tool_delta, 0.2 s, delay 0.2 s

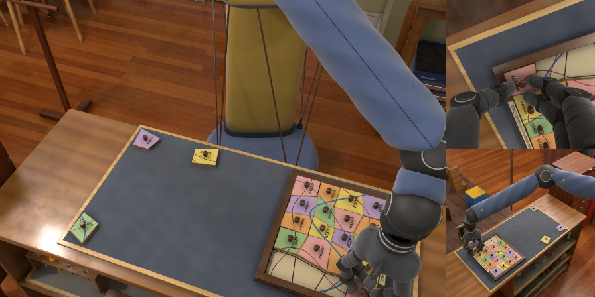R 283 796 363, 0 100 0, -74 0 68, 16, tips 0 -20 176, 15 21 178, -15 15 177. Base. Camera 1646, 0 74 68, 100 0 0

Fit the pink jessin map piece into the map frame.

R500500495500500500507t500498499i500501499m500503501
